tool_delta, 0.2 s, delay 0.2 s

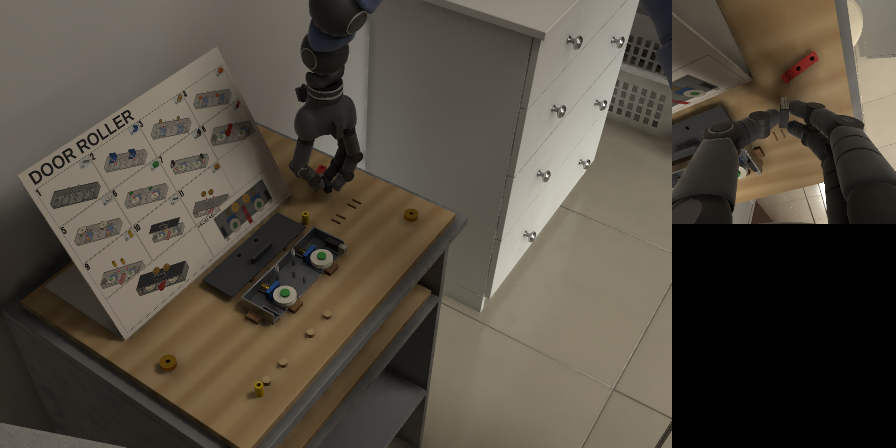R -19 954 1115, 0 100 -1, 87 1 49, 8, tips 0 -16 177, 15 15 178, -15 15 178. Base. Camera 1023, 0 69 72, 100 0 0

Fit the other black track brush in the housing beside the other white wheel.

R493499494500500508492t500506498i500496498m500496498 B500500500
